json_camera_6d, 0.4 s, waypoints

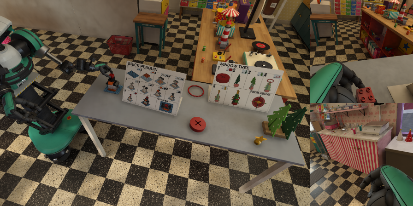R -535 50 737, 71 41 57, 9 75 -66, 30, tips 16 16 124, 15 78 125, 6 44 74, -10 40 66, -21 39 60. L -334 -214 1242, 65 62 45, -24 73 -64, 15, tips 15 -25 124, 16 -64 126, 7 -45 63, -10 -42 56, -21 -38 54. Base. Camera 929, 1 -66 -75
{"right": {"position": [-0.535, 0.050, 0.737], "rotation": [0.696, -0.520, -0.495, 0.090, 0.747, -0.658], "gripper": 0.030, "thumb": [0.016, 0.016, 0.124], "index": [0.015, 0.078, 0.125], "middle": [0.006, 0.044, 0.074], "ring": [-0.010, 0.040, 0.066], "little": [-0.021, 0.039, 0.060]}, "left": {"position": [-0.334, -0.214, 1.242], "rotation": [0.724, -0.307, -0.618, -0.242, 0.726, -0.644], "gripper": 0.015, "thumb": [0.015, -0.025, 0.124], "index": [0.016, -0.064, 0.126], "middle": [0.007, -0.045, 0.063], "ring": [-0.010, -0.042, 0.056], "little": [-0.021, -0.038, 0.054]}, "base": [0.000, 0.000, 0.000]}

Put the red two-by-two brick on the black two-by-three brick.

{"right": {"position": [-0.534, 0.050, 0.737], "rotation": [0.694, -0.524, -0.493, 0.095, 0.746, -0.659], "gripper": 0.030, "thumb": [0.016, 0.016, 0.124], "index": [0.015, 0.078, 0.125], "middle": [0.006, 0.044, 0.074], "ring": [-0.009, 0.040, 0.065], "little": [-0.021, 0.039, 0.060]}, "left": {"position": [-0.334, -0.207, 1.250], "rotation": [0.716, -0.316, -0.623, -0.243, 0.723, -0.646], "gripper": 0.000, "thumb": [0.018, -0.058, 0.111], "index": [0.021, -0.031, 0.110], "middle": [0.007, -0.045, 0.063], "ring": [-0.011, -0.043, 0.056], "little": [-0.020, -0.038, 0.054]}, "base": [0.000, 0.000, 0.000]}
